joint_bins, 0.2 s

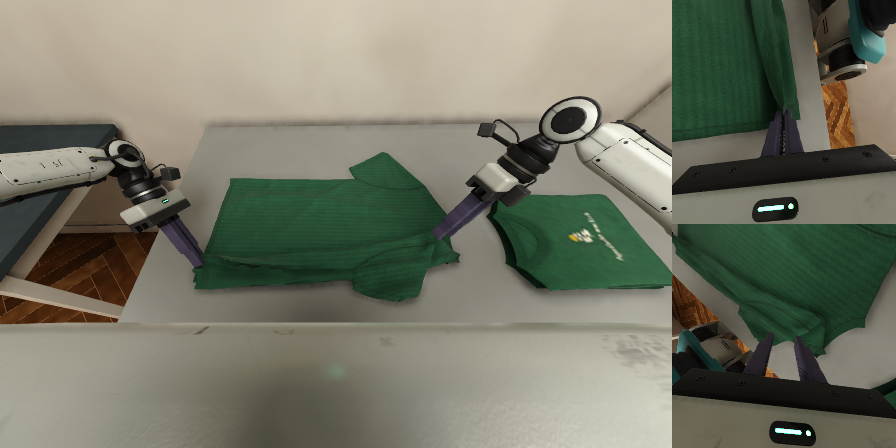R joints 48 59 -48 102 97 -94 11, 391 -244 917, -21 40 -90, 39 -80 -45, 40. L joints 85 56 -118 74 -52 86 -75, 354 335 841, -52 -38 -76, -82 -2 57, 4. Torso joints 397. Base. Head 0 58. Camera 139 0 1351, 53 0 -85, 0 -100 0

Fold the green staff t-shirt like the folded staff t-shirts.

121 138 132 151 123 140 117 79 128 128 128 128 128 128 128 5 128 128 128 128 128 128
